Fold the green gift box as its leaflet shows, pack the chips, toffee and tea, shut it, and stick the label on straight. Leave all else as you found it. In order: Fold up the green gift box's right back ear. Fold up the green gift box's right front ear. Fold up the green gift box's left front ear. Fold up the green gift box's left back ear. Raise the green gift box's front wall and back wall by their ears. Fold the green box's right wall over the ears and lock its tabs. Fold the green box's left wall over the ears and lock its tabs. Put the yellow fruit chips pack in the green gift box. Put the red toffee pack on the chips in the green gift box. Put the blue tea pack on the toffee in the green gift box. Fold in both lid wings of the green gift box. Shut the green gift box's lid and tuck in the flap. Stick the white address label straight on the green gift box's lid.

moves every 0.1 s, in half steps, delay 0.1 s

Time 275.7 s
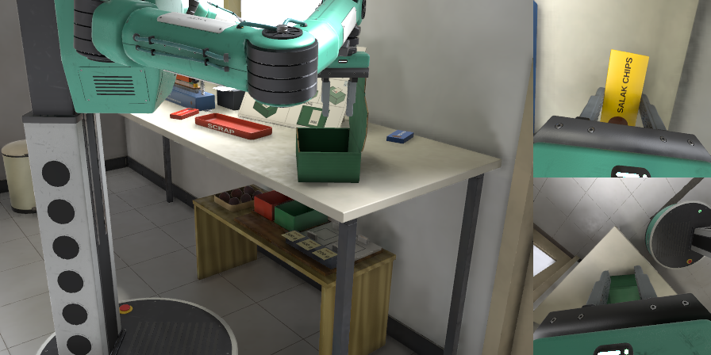C521 R537570534500600500400500494040e504532449 L461600822483596523582501557055e420525733

L501422418499510498500
L503424410497510497500
L500432405495510497500
L499440401492512498500
L496450396490514498500
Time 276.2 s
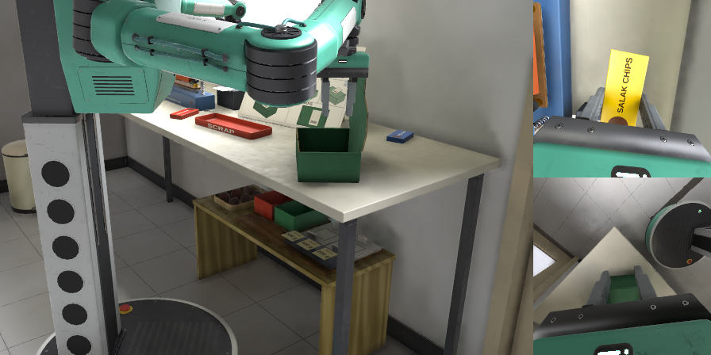C521 R537570534500600500400500494040e504532449 L462582799488597523587499549055e395522729

L496458390488514497500
L495466386489514495500
L495472384487514495500
L502480383486514497500
L510486383486516497500e471502485
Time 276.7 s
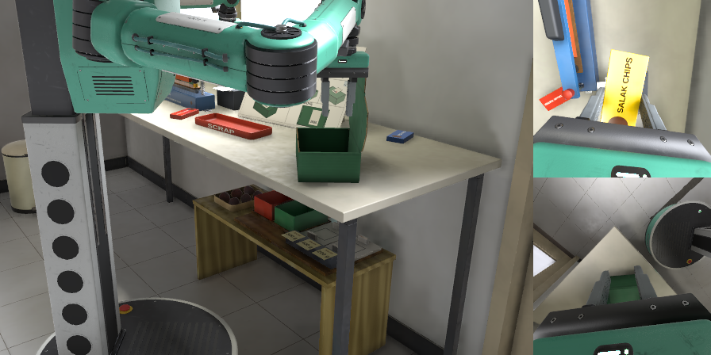C521 R536570534500600500400500494040e504532449 L461573770494599516593500538055e379521722

L522494384488516497500e485506492
L530498384488514497500e498510500
L537504388488512497500e509506504
L545510390488512497500e523506514
L553512393488512499500e535504517
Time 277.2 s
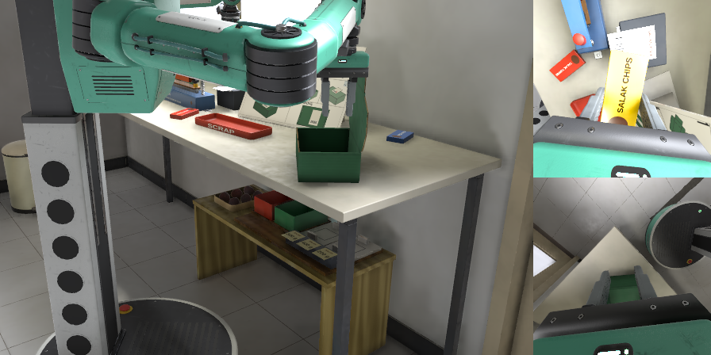C521 R536570534500600500400500494040e504532449 L469573741498600508597500526055e378523722

L556514396490512500500e548500524
L557518399490512500500e556502526
L559516399490512498500e561502527
L557514401492510498500e570502527
L557514401494510499500e578502527
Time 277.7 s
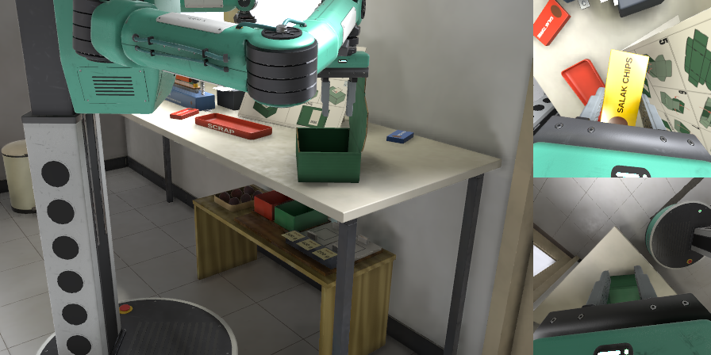C521 R537570534500600500400500494040e504532449 L485577715499600501599501516055e393523728

L555514400494510499500
L553514400494510499500
L551514399497510497500
L549512399500508498500
L545510400502508499500
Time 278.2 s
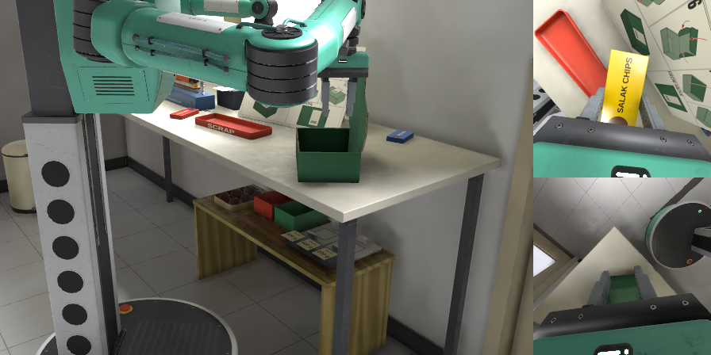C521 R537570534500600500400500494040e504532449 L500582689500600498600500507055e417523733

L543508397504508499500
L541508397504506499500
L539508396506506499500
L538508396508506500500e640504474
L534508395511506498500e643498463
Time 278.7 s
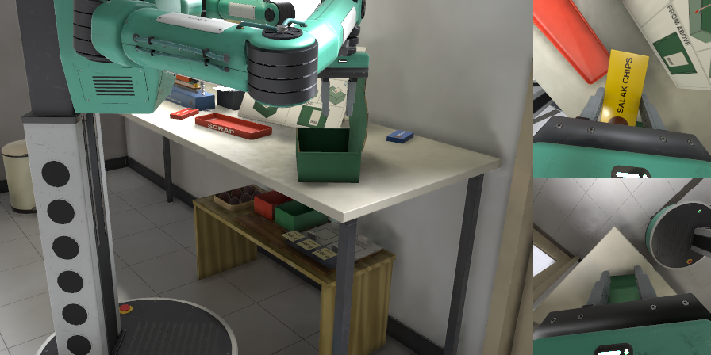C521 R537570534500600500400500494040e504532449 L511585662500600503600500501055e450525730

L534506395511506498500e642504448
L532506394511506498500e641506435
L534504395511504498500
L534504395513504499500
L533506397512504501500
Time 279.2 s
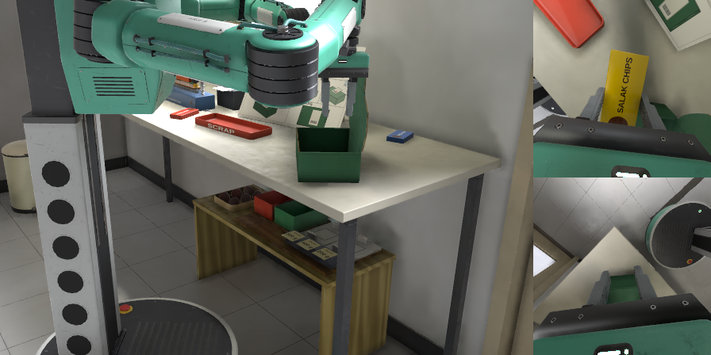C521 R537570534500600500400500494040e504532449 L520587634501599514600499497055e486525713

L534508395511506498500
L534506395511506498500
L533506397511506498500e589498386
L533508397511504498500
L533510397511504498500
